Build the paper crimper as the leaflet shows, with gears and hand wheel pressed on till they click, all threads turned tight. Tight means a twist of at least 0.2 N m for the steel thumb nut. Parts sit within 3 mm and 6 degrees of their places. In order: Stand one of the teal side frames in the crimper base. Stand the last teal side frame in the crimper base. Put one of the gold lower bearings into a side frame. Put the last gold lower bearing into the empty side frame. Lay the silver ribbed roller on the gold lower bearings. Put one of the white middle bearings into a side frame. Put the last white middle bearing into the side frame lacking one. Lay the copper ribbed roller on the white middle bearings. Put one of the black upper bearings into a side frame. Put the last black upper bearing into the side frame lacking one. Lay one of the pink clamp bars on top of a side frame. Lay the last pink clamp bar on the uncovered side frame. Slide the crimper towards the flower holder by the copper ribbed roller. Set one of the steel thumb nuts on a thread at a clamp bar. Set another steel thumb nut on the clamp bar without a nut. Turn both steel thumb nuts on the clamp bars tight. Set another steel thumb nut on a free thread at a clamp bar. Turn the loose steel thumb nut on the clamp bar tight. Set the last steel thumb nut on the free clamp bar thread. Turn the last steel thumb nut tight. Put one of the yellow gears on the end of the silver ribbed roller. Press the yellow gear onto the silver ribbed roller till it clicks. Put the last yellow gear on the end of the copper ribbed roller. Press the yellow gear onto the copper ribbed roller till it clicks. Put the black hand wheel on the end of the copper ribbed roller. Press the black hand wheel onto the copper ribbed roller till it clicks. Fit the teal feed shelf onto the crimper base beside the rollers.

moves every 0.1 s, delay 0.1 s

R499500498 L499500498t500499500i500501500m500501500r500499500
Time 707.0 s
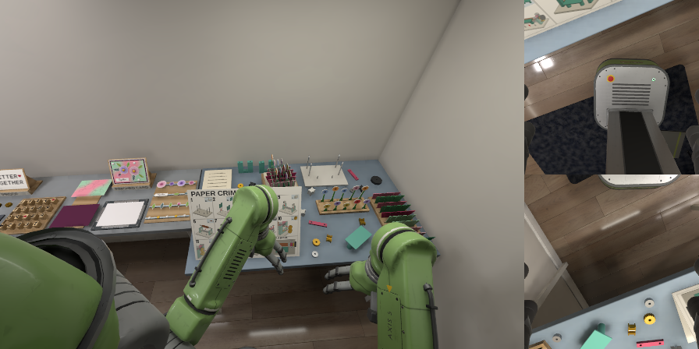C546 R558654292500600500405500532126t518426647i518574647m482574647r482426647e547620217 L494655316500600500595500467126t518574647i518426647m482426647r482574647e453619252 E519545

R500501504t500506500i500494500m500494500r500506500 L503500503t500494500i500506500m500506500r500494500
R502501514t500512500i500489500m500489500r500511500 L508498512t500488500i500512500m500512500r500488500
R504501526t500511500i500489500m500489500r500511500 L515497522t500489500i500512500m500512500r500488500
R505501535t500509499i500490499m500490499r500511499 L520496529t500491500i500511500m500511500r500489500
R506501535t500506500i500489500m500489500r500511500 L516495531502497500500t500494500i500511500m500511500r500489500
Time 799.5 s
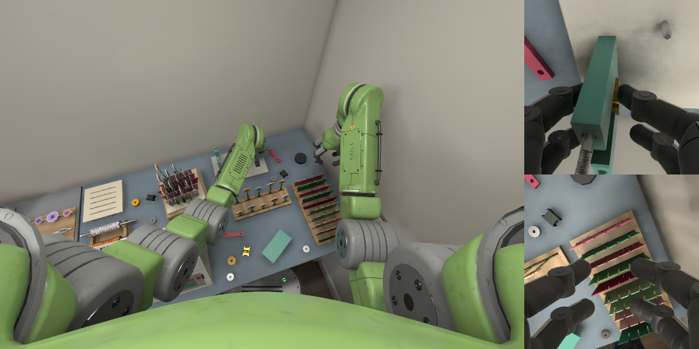C562 R552653346499600505599502490030t518477646i518523646m482523646r482477646e549612268 L488699386500590544403510480015t518510647i518479650m482476647r482524646e463633286 E500562

hold
hold
hold
R494504494498500500500 Lt500502500i500510497
R487511488496500500500 Lt500501500i500501500
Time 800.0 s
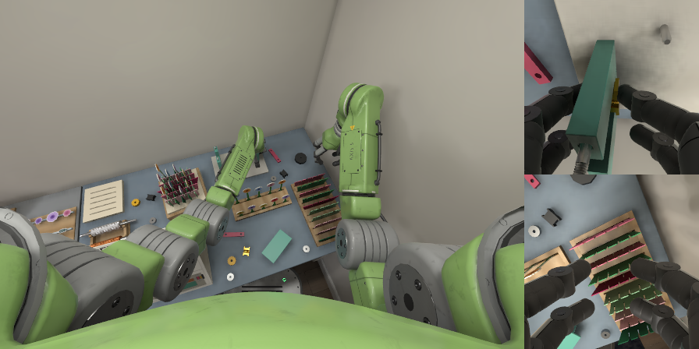C562 R552654345499600504599502490030t518477646i518523646m482523646r482477646e548612268 L488700386500590544403510480016t518511647i518479649m482476647r482524646e463633286 E500562

R479519481494500500500 Li500499500m500499500r500501500
R471525474492500501500 L499498499t500499499i500497500m500498500r500502500
R465529468489500501500 L499490499t500501500i500497500m500497500r500503500
R462531464488500501500 L500480499t500502500i500497500m500496500r500504500
R460530461488500501500 L500472499t500512500i500493498m500492500r500509500
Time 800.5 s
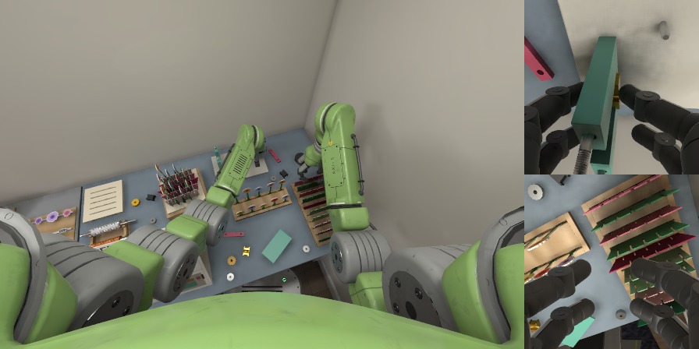C562 R539665333498600490599501489030t518477646i518523646m482523646r482477646e546615264 L488697386500590544403510480021t518513647i518476650m482474647r482526646e463633285 E500562

R459527460489500501500 L500468499t500515500m500491500r500510500
R458524460490500501500 L499466499i500496498m500494500r500506500
R458522459491500501500 L498465499i500500499m500498500r500501500
R457521459492501501500 L490462496498503502500i500501499m500502500r500498500
R457521458494501501500 L480459493496507505500m500504500r500496500
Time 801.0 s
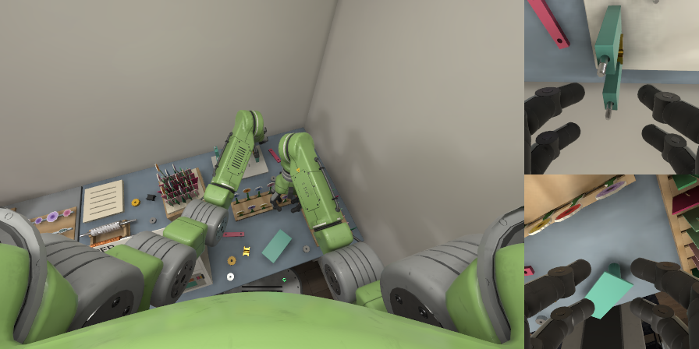C562 R514680309498596471599499489030t518477646i518523646m482523646r482477646e543622255 L486678385500590544402509481041t518528647i518471647m482466647r482534646e462632285 E500562

R457521458495500502500 L465459487493511507500m500505500r500496500
R457521459496500502500 L454462482491513508500m500505500r500495500
R459521461497501501500 L447467478489515509500
R461521463498501501500 L445471477489517509500
R466519468 L444475476488518509500
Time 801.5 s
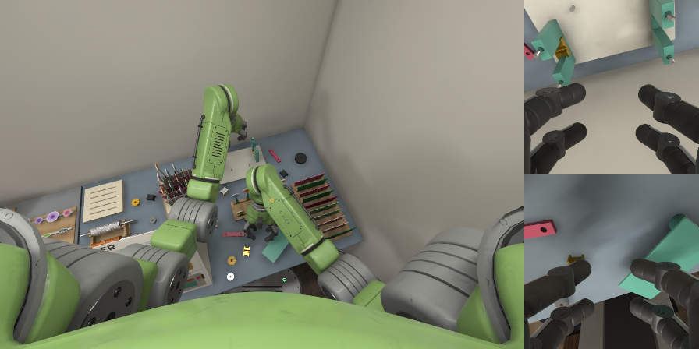C562 R495691290498594465599498489030t518477646i518523646m482523646r482477646e543629251 L466661377497595532400496503041t518528647i518471647m482471647r482529647e457629286 E500562

R471517473499500502500 L444476474488519508500
R479515481 L444478473487520507500
R486513487499500502500 L443480473487521507500
R493512494 L443483473487522506500
R498511498500501501500 L442485472487524505500
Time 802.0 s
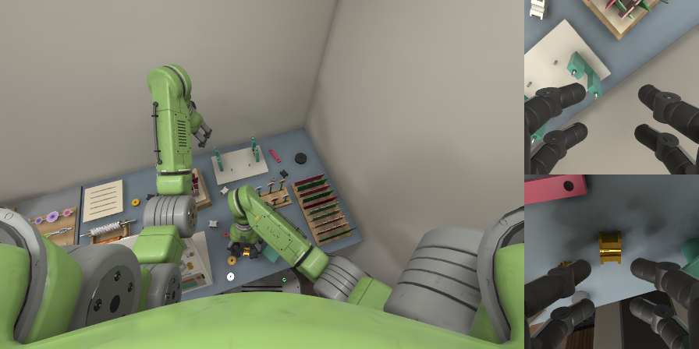C562 R483700279497593463599499489030t518477646i518523646m482523646r482477646e542635250 L434648362493599512411488544041t518528647i518471647m482472647r482528647e445619285 E500562

R500507500 L441487471487526503500
L441490471487527502500i500501500
L440496472488529500500
L440503473488530498500
L442514476489531496500
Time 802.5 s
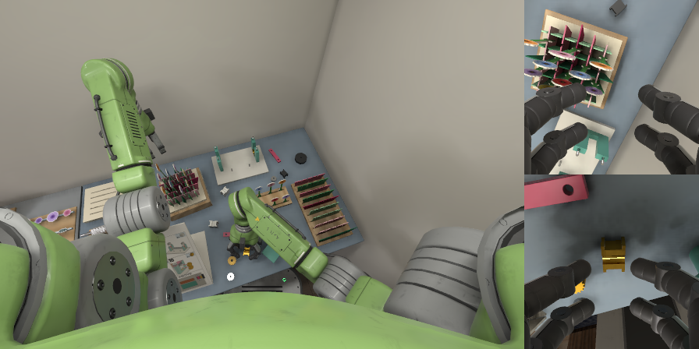C562 R483702279496593463599500489030t518477646i518523646m482523646r482477646e542636251 L403645347494600494444502583040t518528647i518472647m482472647r482528647e434605283 E500562

L445524480491530495500
L452538485492527495500
L460548490494524495500
L471556494496519496500
L480559496498514497500
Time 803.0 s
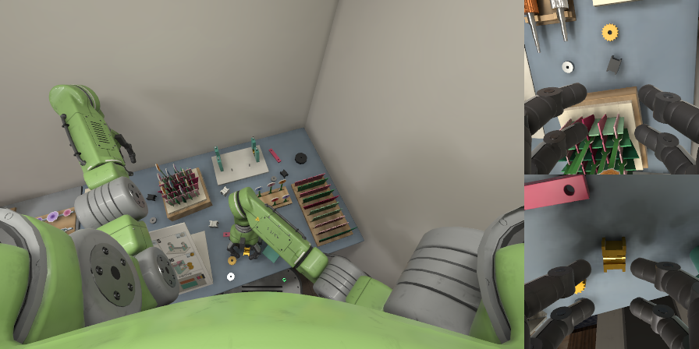C562 R483702279496593463599500488030t518477646i518523646m482523646r482477646e543636250 L381663340499598482485517597040t518528647i518472647m482472647r482528647e424605286 E500562

L488558498499510498500
L493553499499506499500
L497543500500504500500
L500534500
L501525500501501501500
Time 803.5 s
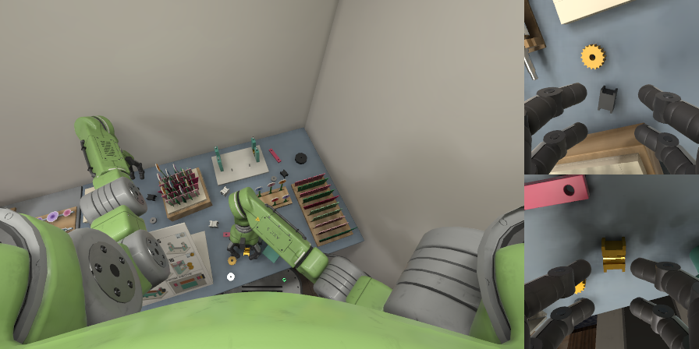C562 R483702279496593463599500489030t518477646i518523646m482523646r482477646e543636250 L375692339501598479500521598040t518528647i518472647m482472647r482528647e418615290 E500562

L501517500
L501508499
hold
L501499499
hold
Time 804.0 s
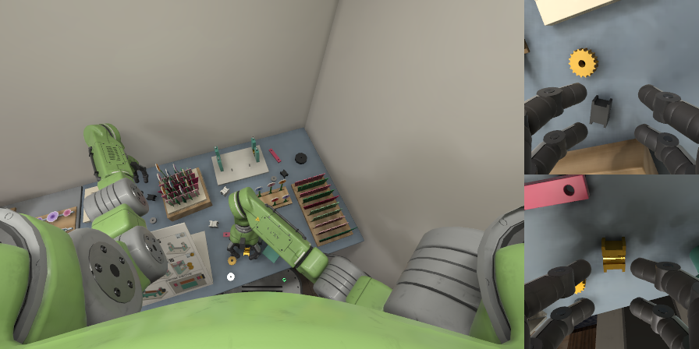C562 R483702279496593463599500489030t518477646i518523646m482523646r482477646e543636250 L375696340500598479500521598040t518528647i518472647m482472647r482528647e418617291 E500562

L501499499500501500500
hold
hold
R502500499
hold
hold
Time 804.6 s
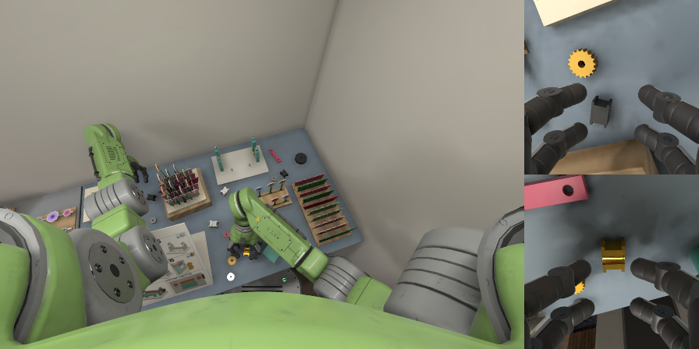C562 R484702279496593463599500488030t518477646i518523646m482523646r482477646e543636250 L375696340500598479501521598040t518528647i518472647m482472647r482528647e418617291 E500562

hold
R501507499500499500500
R502514499
R502515499500499500500
R502512499
R501506499
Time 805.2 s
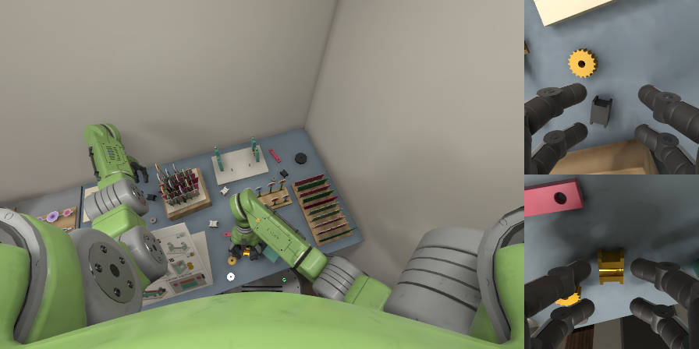C562 R484707279496593463599500490030t518477646i518523646m482523646r482477646e542636251 L375696340500598479501521598040t518528647i518472647m482472647r482528647e418617291 E500562

hold
R501501499
hold
Rt500508500i500491500
Rt500516500i500492502 L501499500
Rt500514500i500493502
